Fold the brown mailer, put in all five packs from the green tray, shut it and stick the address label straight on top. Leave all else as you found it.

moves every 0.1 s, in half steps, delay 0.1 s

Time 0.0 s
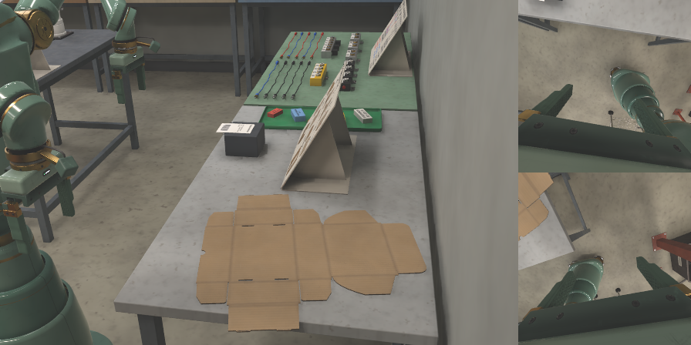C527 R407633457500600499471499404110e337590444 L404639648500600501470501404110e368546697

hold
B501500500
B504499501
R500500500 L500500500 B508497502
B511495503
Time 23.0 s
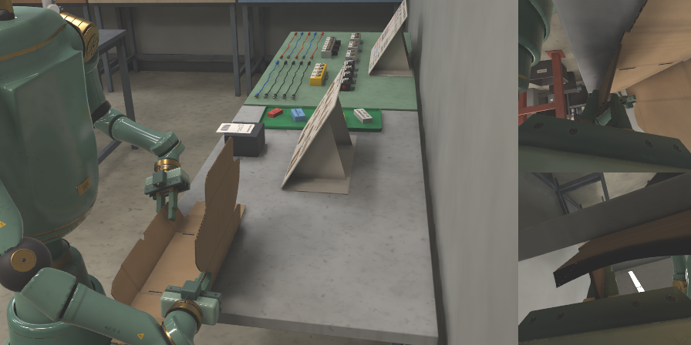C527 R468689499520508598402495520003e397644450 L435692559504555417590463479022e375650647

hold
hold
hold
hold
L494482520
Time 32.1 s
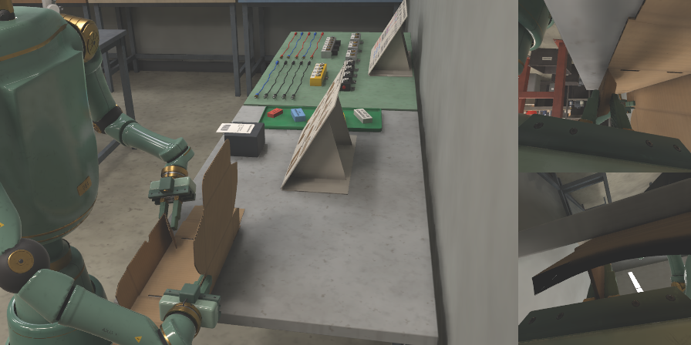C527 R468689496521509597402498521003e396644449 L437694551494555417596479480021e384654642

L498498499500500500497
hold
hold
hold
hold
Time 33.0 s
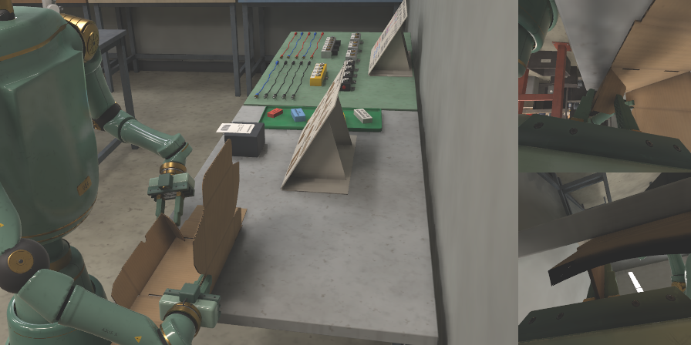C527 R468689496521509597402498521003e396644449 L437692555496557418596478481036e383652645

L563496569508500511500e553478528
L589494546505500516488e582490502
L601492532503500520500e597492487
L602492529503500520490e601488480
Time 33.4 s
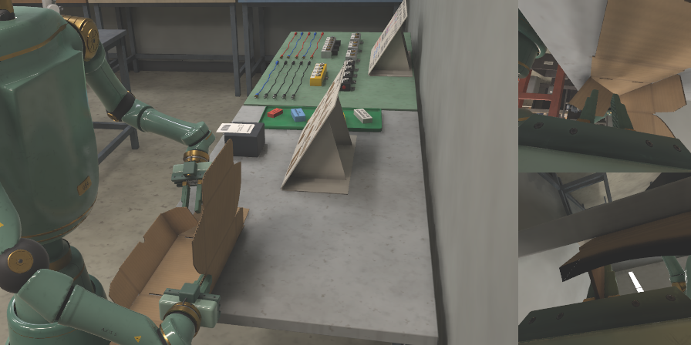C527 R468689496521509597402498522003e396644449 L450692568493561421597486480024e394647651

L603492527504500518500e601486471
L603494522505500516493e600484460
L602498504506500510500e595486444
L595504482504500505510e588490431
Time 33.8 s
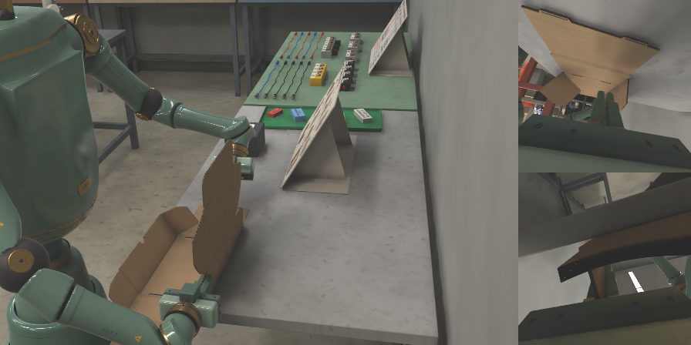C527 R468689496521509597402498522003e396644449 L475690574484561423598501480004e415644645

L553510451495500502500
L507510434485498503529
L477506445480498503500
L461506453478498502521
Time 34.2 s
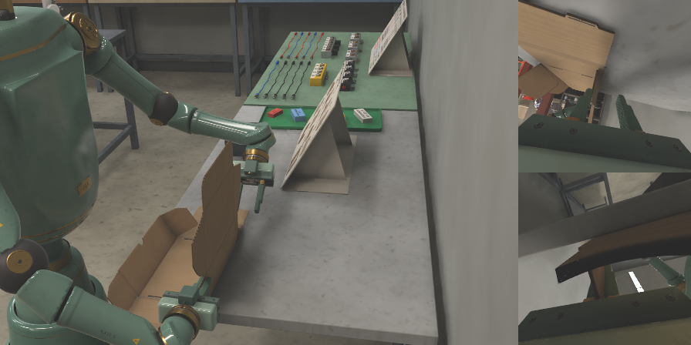C527 R468689494522509597403498523003e396644448 L485691566481556419598503480044e427644632

L461508453476496503500
L462506451472496506500
L468502445470498505500
L474500441469498504500
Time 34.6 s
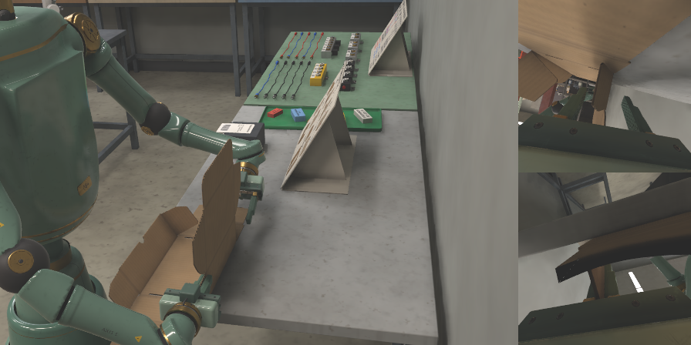C527 R468689496521509597402498521003e396644449 L477692556480539410598503480064e422649628

L483500442470498505500
L491500448475498505460
L499500468483500502460
L499504479492502503461
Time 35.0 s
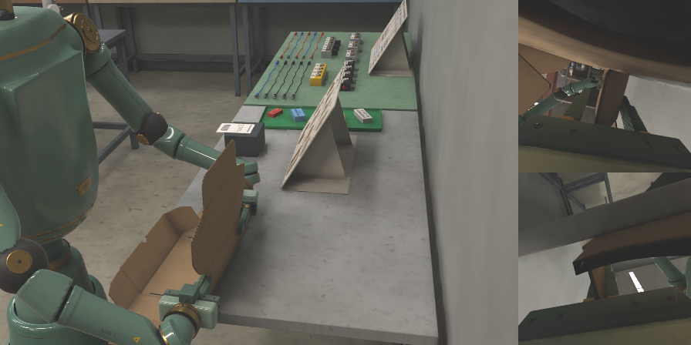C527 R468689495522509597403498522003e396644449 L474691545481520404598502481041e420653619

L497504485496502503500
hold
hold
L494504486498502499495
hold
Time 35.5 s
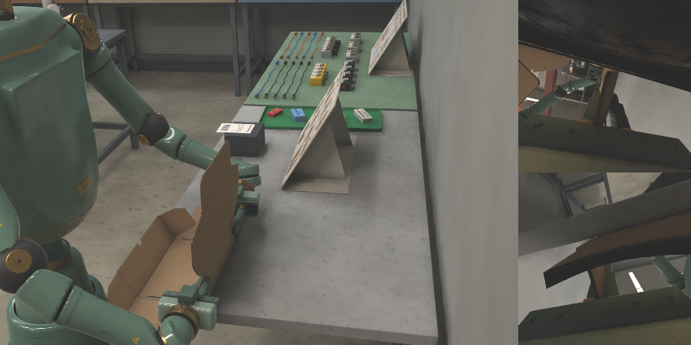C527 R468689495522509597402498522003e396644448 L475691545481518404598503481018e422653617

hold
L479504501500504500510
L468502522505504498500
L478500554521504495500
L499494583533502493509
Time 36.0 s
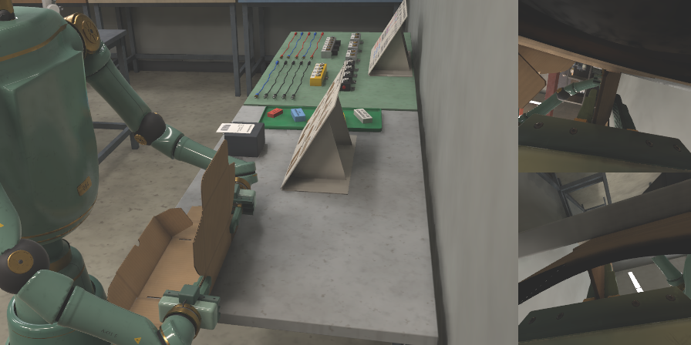C527 R468689496520509597402498521003e396644449 L472692548480522405598502480029e419654620

L512488599535502493500
L515482600528502494529e502468569
L516476594521504495500e504468556
R501500498500502500500 L514474586516504495529
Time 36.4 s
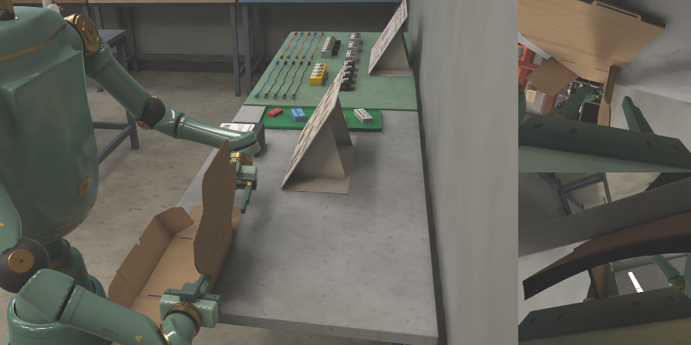C527 R468689496521509597402498521003e396644449 L474689569481544413598502480067e417648637

R500496496501510498500 L515478580513502496500
R502492492504518497500 L515488575513502496515
R500494487506524497500 L516498585519504494500
R501494485508526497500 L519512593522504493500
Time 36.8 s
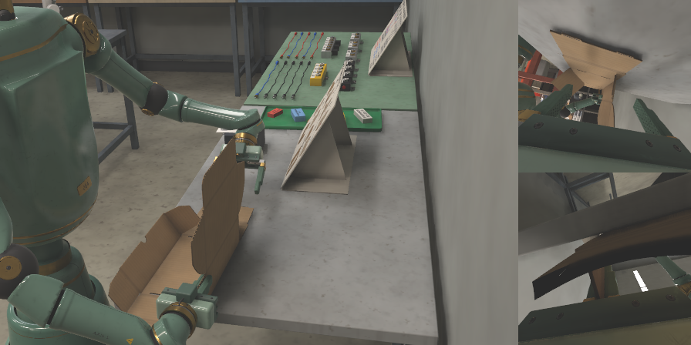C527 R468688495529508595405498530003e392645447 L478685586481555418598501478110e418641646

R501496485508526497500 L514538573518502496500
R502496488506522497500 L506560539511500497500
R500498491504514497500 L501564512505500498500
L495554497
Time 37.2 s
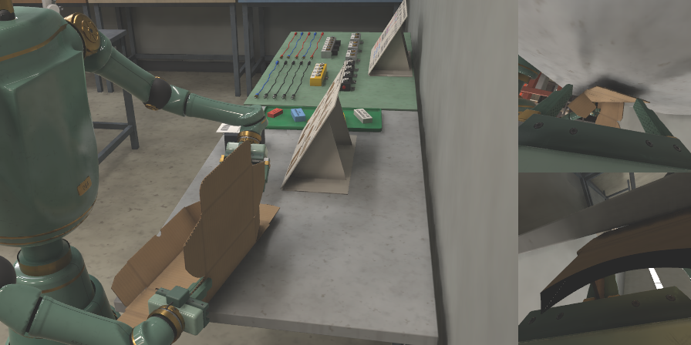C527 R469688492546503589411497546003e382649445 L480694600482564425597500477110e421638649

L496532495
L497512496
hold
hold
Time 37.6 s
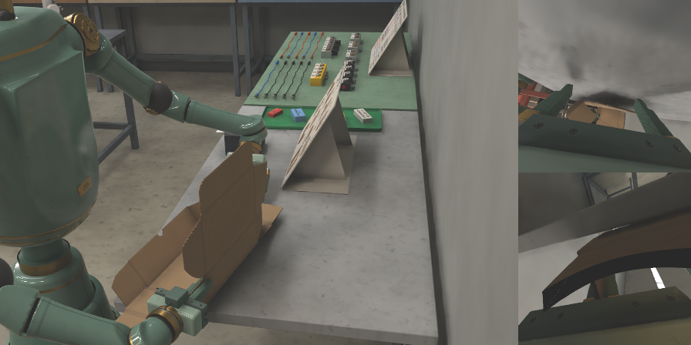C527 R469688492546503589411497546003e381649445 L480700599482564425597500477110e421640645

hold
hold
R499498502
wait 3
L499472502500500500486
L501444498e491488522
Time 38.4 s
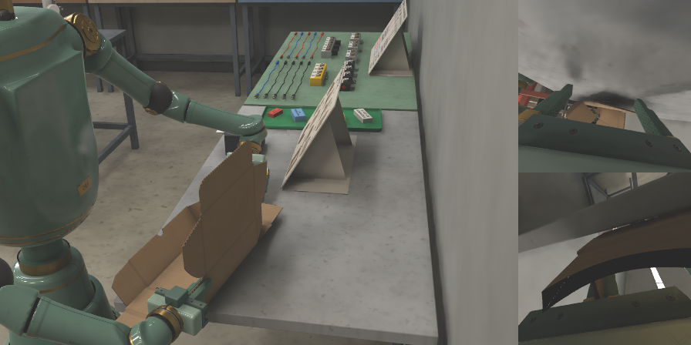C527 R469688492546503589411497546003e381649445 L480700599482564425597500477110e421640645

R499498502 L509430482
L520432461499498502473
R499500506498490499500 L531458442501498503500
R500500513496480500500 L535490428500498504484
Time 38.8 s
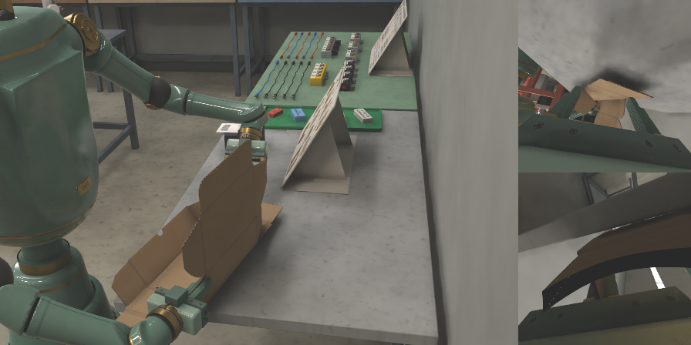C527 R469688492546503589411497546003e381649445 L482687595482564426597501478069e422637649

R500502518496476500500 L535510433
R500502518496474500500 L531516442499498502497
R497504519496474500500 L524518449502496501500
R498506517495478502500 L520518458502496501500
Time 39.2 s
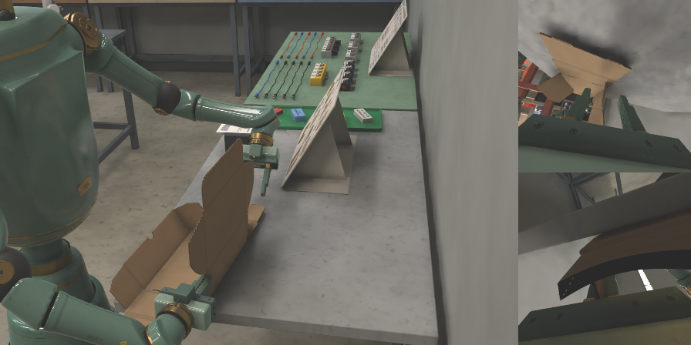C527 R469688496530506595405498531003e390646447 L489688581481564425598504479050e430639638

R499504511496486500500 L511512474
hold
hold
R497500501
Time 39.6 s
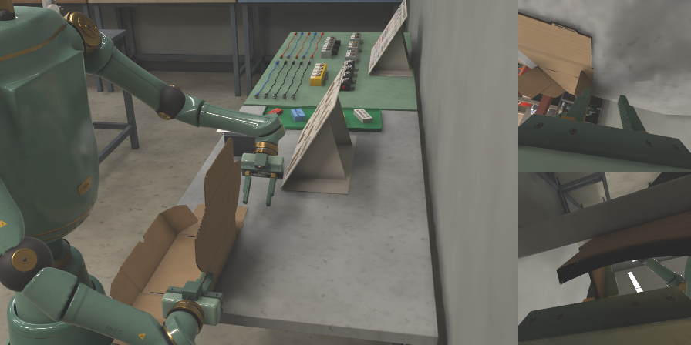C527 R469689498520509598402498520003e397644450 L492690575482564426598504480050e433639632

hold
hold
L493504478496500500500
L486508457490502502503
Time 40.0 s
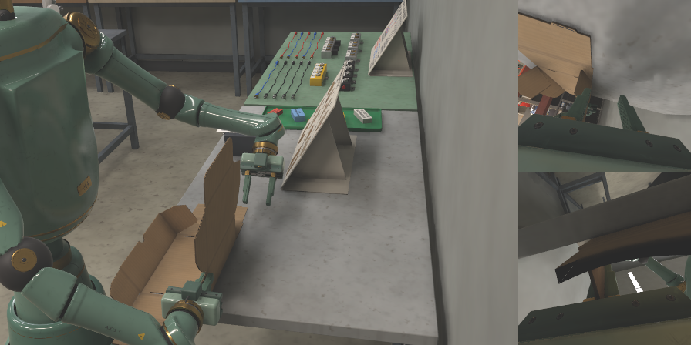C527 R468689498520509598402498520003e397644450 L492690575482564426598504480050e433640633

L481510450487502502500
L476508456487502502506
L467504467485500503500
L464498479483498502505
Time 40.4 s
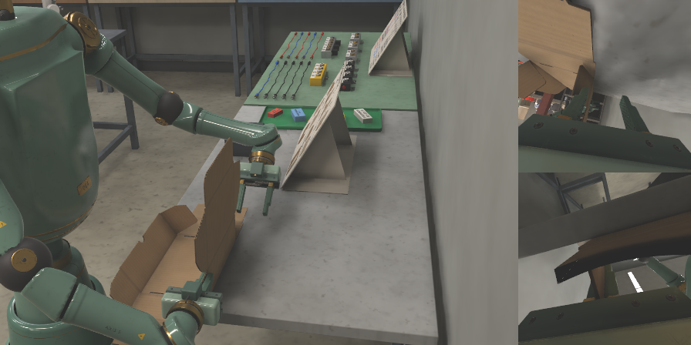C527 R468689498520509598402498520003e397644450 L488692565480558421598504479057e431643628

L464498479480498503500
L469498473477500506500
L473500466475500505500
L479500462475498505500
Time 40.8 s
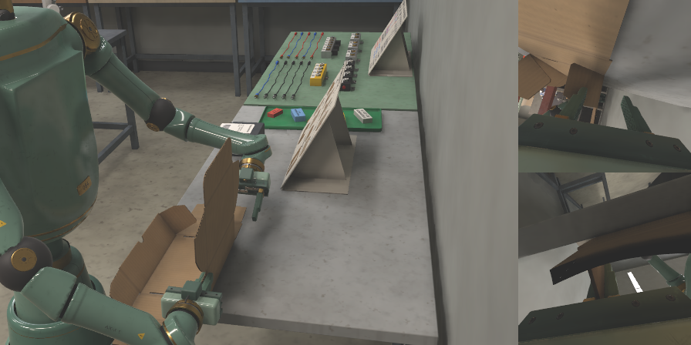C527 R468689498520509598402498520003e397644450 L481692560479545413598504479062e425647628

L483498459477498506500
L486498459478500504500
L488500458478500504500
L492500460479498505460
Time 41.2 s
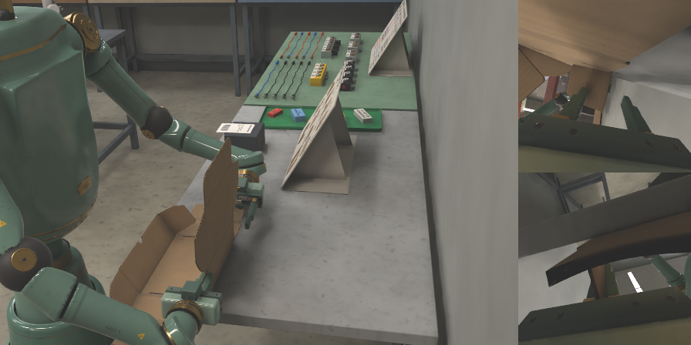C527 R468689498520509598402498520003e397644450 L477692551478528406598504478062e424650621

L497500471487498502460
L502498488495500502460
L504498497497500501490
L501500498
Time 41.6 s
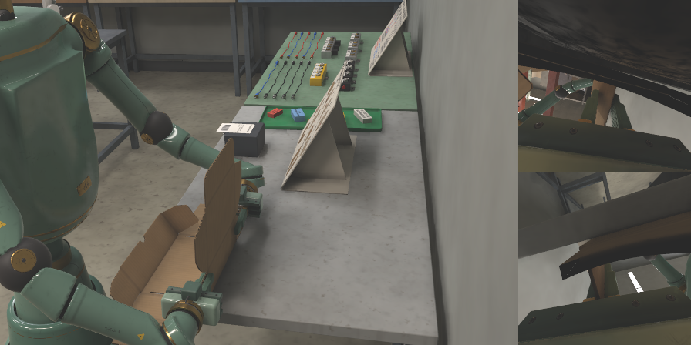C527 R468689498521509597402498521003e397644450 L476692546478517404598504479015e425651615

hold
hold
hold
hold
L484498514504500497505
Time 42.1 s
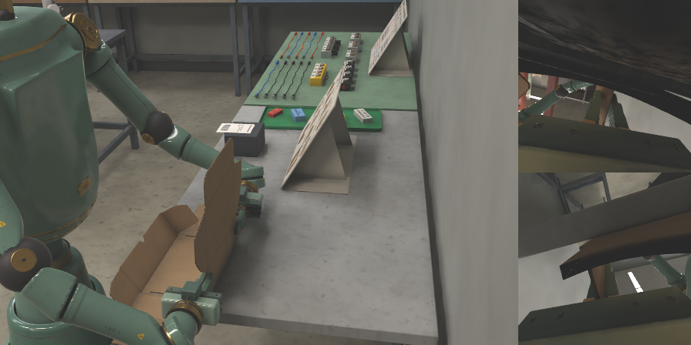C527 R468689498520509597402498521003e397644450 L476692545478517404598504479014e425651615

L471498530507500495500
L480496560522500493500e460506563
L500494586533500493518
L509486595536502492500
